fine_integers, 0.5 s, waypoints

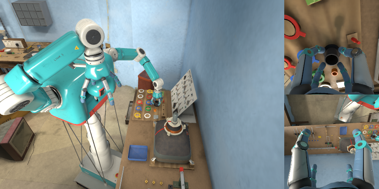R 365 -245 1418, 0 0 -100, 48 88 1, 126, tips 0 -73 123, 72 0 123, 0 72 123, -72 0 123. L 331 480 761, -1 0 -100, 67 74 -1, 50, tips 0 32 123, 31 0 123, 0 -32 123, -31 0 123. Base. Camera 706 -630 1806, -33 70 -63, 91 42 -1
36485,-24522,141805,7737,30431,79,12610,0,-7256,12322,7237,0,12328,0,7238,12328,-7237,0,12328,33140,47983,76149,-11311,-29187,65,5046,0,3203,12343,3125,0,12315,0,-3183,12336,-3141,0,12328,0,0,0

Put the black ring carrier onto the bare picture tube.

36475,-24523,141806,7737,30432,79,12610,0,-7253,12323,7235,0,12329,0,7235,12329,-7235,0,12329,33108,47964,76190,-11305,-29190,57,3225,0,2082,12355,2354,0,12319,0,-2151,12354,-2365,0,12333,-1,0,0
